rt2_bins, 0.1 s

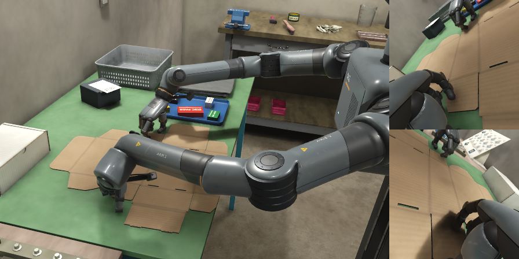R 707 -167 861, 3 6 -100, 50 86 7, 29, tips 17 15 108, 27 78 109, 6 44 75, -13 40 67. L 706 194 863, 4 -7 -100, -50 86 -8, 30, tips 17 -15 108, 27 -77 109, 6 -44 75, -13 -40 67. Base. Camera 380 964 1548, 14 -86 -49, -98 -18 5

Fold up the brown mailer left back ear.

0 128 131 128 128 128 128 176 128 128 128 128 128 128 128 128 128 128 128 128 128 127 127 128 128 128 176 128 128 128 128 128 128 128 128 128 128 128 128 128 128 128
